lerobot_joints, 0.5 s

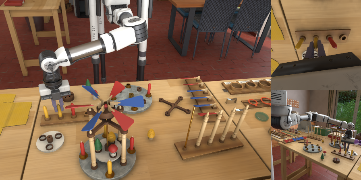R joints -22 97 101 90 82 80 91, 759 -209 70, 0 0 -100, -39 92 0, 13. Torso joints 654. Base. Camera 1466 88 703, -80 2 -59, -1 100 5
{"j1.pos": -21.9, "j2.pos": 97.4, "j3.pos": 100.6, "j4.pos": 89.7, "j5.pos": 82.5, "j6.pos": 79.7, "j7.pos": 90.9, "grip.pos": 12, "t1.pos": 653.6, "forward.pos": 0.0, "left.pos": 0.0, "turn_left.pos": 0.0}

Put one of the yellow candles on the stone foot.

{"j1.pos": -23.0, "j2.pos": 99.1, "j3.pos": 99.1, "j4.pos": 91.3, "j5.pos": 81.1, "j6.pos": 80.9, "j7.pos": 90.4, "grip.pos": 8, "t1.pos": 653.6, "forward.pos": -0.1, "left.pos": 0.0, "turn_left.pos": 0.0}
